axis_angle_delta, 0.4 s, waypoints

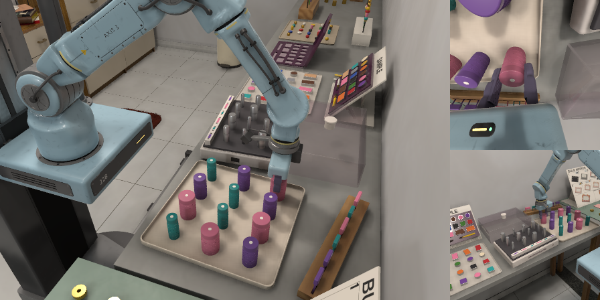R 601 86 56, 0 0 -100, -7 100 0, 37. Camera 692 -574 633, -26 75 -61, 94 33 0

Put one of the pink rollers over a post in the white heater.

position: 0.0 0.0 3.5; rotation: 0.49 0.81 -0.34 0.1; gripper: 0.0
